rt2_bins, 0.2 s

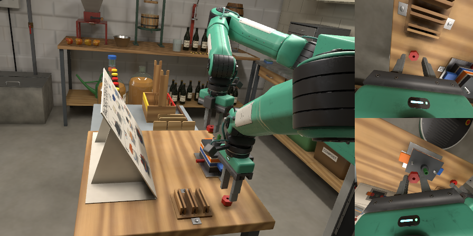R 419 -198 137, 0 0 -100, -59 81 0, 30. L 418 33 50, 1 1 -100, 14 -99 -1, 46. Camera 708 642 529, -18 -90 -39, -98 15 10

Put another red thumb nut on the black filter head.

0 117 119 129 128 127 167 255 128 128 128 128 128 128 149
